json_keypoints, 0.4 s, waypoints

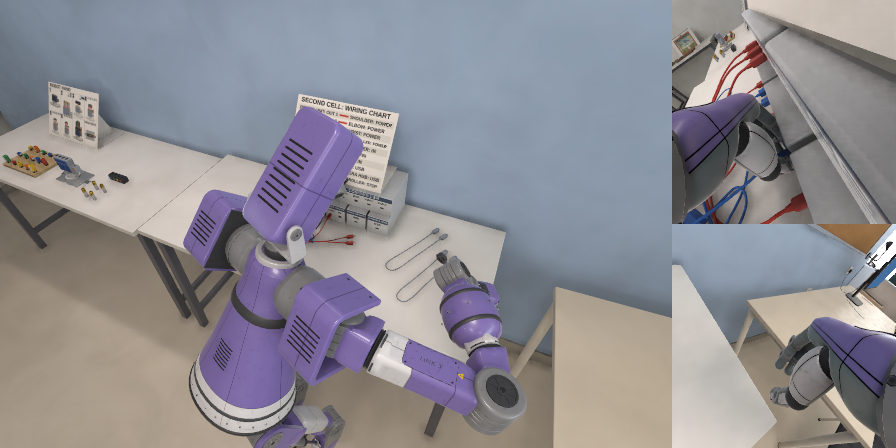R 465 -307 193, 7 6 -100, 78 -62 2, 25, tips 15 27 124, 24 67 125, 7 66 125, -10 41 66. L 528 441 41, 9 6 -99, 32 -95 -3, 9, tips 13 -35 124, 23 -59 125, 6 -59 125, -10 -43 56. Base. Camera -219 -502 1113, 48 54 -69, 72 -69 -3
{"right": {"points": [456.3, -313.7, 312.5, 447.6, -292.6, 192.6, 482.9, -320.6, 193.6], "thumb": [14.9, 26.6, 124.2], "index": [23.5, 66.8, 125.5], "middle": [6.6, 66.4, 125.0], "ring": [-9.9, 40.5, 65.8]}, "left": {"points": [517.4, 433.7, 160.1, 532.8, 427.0, 40.4, 523.6, 454.3, 41.2], "thumb": [12.8, -35.4, 123.6], "index": [22.6, -59.4, 125.3], "middle": [5.6, -59.1, 124.8], "ring": [-9.9, -42.7, 55.9]}, "base": [0.0, 0.0, 0.000]}

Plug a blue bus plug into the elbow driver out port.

{"right": {"points": [457.6, -314.1, 311.8, 448.4, -292.8, 191.9, 484.2, -321.2, 192.8], "thumb": [15.1, 26.1, 124.2], "index": [23.6, 66.3, 125.5]}, "left": {"points": [519.7, 432.9, 160.9, 535.2, 429.8, 41.5, 528.9, 448.8, 41.9], "thumb": [19.5, -65.2, 109.7], "index": [20.5, -43.3, 118.9], "middle": [5.1, -43.1, 117.1], "ring": [-9.9, -42.7, 55.8]}, "base": [0.4, -0.1, -0.002]}
